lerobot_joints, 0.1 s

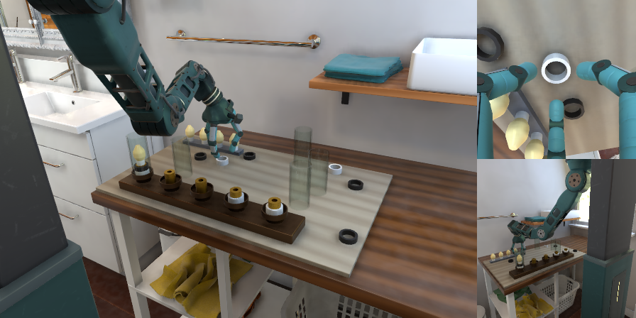R joints -23 31 71 -37 -86 -114, 561 131 60, 0 0 -100, -69 72 0, 49, tips 0 -32 153, 29 17 152, -29 17 152. Torso joints 730. Base. Camera -256 -492 528, 74 51 -44, 55 -84 -4
{"j1.pos": -22.9, "j2.pos": 31.1, "j3.pos": 71.1, "j4.pos": -37.0, "j5.pos": -86.5, "j6.pos": -114.0, "grip.pos": 33, "thumb_x.pos": 0.0, "thumb_y.pos": -32.5, "thumb_z.pos": 152.5, "index_x.pos": 28.8, "index_y.pos": 16.6, "index_z.pos": 152.4, "middle_x.pos": -28.8, "middle_y.pos": 16.6, "middle_z.pos": 152.5, "t1.pos": 730.4, "forward.pos": 0.0, "left.pos": 0.0, "turn_left.pos": 0.0}

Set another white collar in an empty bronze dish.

{"j1.pos": -22.8, "j2.pos": 30.9, "j3.pos": 70.7, "j4.pos": -37.0, "j5.pos": -86.0, "j6.pos": -113.7, "grip.pos": 33, "thumb_x.pos": 0.0, "thumb_y.pos": -32.5, "thumb_z.pos": 152.6, "index_x.pos": 28.9, "index_y.pos": 16.7, "index_z.pos": 152.8, "middle_x.pos": -28.9, "middle_y.pos": 16.8, "middle_z.pos": 152.9, "t1.pos": 730.4, "forward.pos": 0.0, "left.pos": 0.0, "turn_left.pos": 0.0}
